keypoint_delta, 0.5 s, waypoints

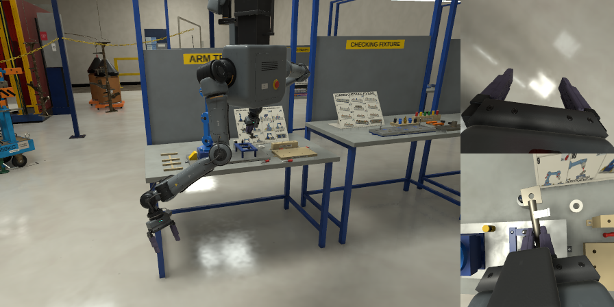R 122 532 2144, -20 85 48, 92 0 38, 15. L -284 787 1166, 35 91 -24, -71 8 -70, 94. Base. Camera 1456, 0 31 95, 100 2 0

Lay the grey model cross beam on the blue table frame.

R485501470523508497497508483 L500499501500500499499502501 B500500500
